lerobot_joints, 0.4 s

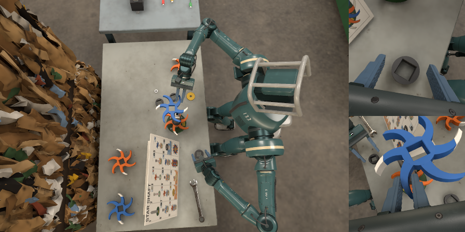R joints 92 50 -70 114 -73 65 -10, 433 -65 261, 18 68 -71, 97 -26 0, 17. L joints 65 88 -87 134 -77 40 -44, 322 204 46, 17 -65 -74, -97 -26 1, 72. Torso joints 280. Base. Camera 487 308 1332, -2 -26 -97, -100 4 1
{"right_j1.pos": 91.9, "right_j2.pos": 50.4, "right_j3.pos": -70.0, "right_j4.pos": 114.3, "right_j5.pos": -72.6, "right_j6.pos": 65.1, "right_j7.pos": -9.6, "right_grip.pos": 15, "left_j1.pos": 65.4, "left_j2.pos": 88.2, "left_j3.pos": -87.1, "left_j4.pos": 133.7, "left_j5.pos": -77.1, "left_j6.pos": 40.2, "left_j7.pos": -43.5, "left_grip.pos": 65, "t1.pos": 279.6, "forward.pos": 0.0, "left.pos": 0.0, "turn_left.pos": 0.0}

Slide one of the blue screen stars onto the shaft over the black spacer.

{"right_j1.pos": 91.0, "right_j2.pos": 53.6, "right_j3.pos": -69.3, "right_j4.pos": 121.6, "right_j5.pos": -72.9, "right_j6.pos": 63.4, "right_j7.pos": -6.2, "right_grip.pos": 0, "left_j1.pos": 65.5, "left_j2.pos": 88.2, "left_j3.pos": -87.0, "left_j4.pos": 133.7, "left_j5.pos": -77.1, "left_j6.pos": 40.2, "left_j7.pos": -43.4, "left_grip.pos": 65, "t1.pos": 279.7, "forward.pos": 0.0, "left.pos": 0.0, "turn_left.pos": 0.0}
